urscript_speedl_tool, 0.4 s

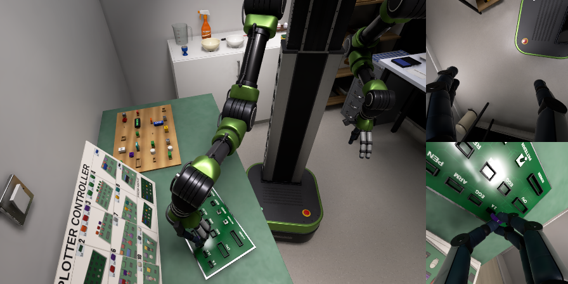R -73 687 312, 26 95 -14, 94 -28 -18, 0, tips 0 -5 144, 12 8 146, -12 0 143. L 589 760 736, -5 93 -36, 12 37 92, 126, tips 0 75 145, 12 -74 147, -12 -74 147. Base. Camera 1594, -3 69 72, 100 4 0

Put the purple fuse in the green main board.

speedl(in_tool([0.003, -0.002, 0.005, -0.04, 0.00, 0.00]), a=5) # right
rq_move(255) # right
set_thumb([0.000, 0.000, 0.000]) # right
set_index([0.000, 0.000, 0.000]) # right
set_middle([0.000, 0.000, 0.000]) # right
speedl(in_tool([0.000, 0.000, 0.000, 0.00, 0.00, 0.00]), a=5) # left
rq_move(0) # left
set_thumb([0.000, 0.000, 0.000]) # left
set_index([0.000, 0.000, 0.000]) # left
set_middle([0.000, 0.000, 0.000]) # left
set_base([0.000, 0.000, 0.000])
